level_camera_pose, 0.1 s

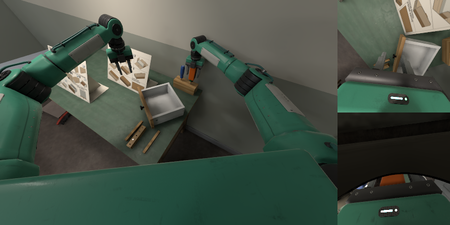R 172 516 682, 1 100 0, 89 -1 -46, 68. L -241 392 546, -3 100 -1, 92 3 40, 44. Base. Head -6 55. Camera 670, 0 83 56, 100 0 0
R543629421501600500589499454068 L440598386497600499592503540044 B500500500 E500500

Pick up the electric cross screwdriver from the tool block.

hold
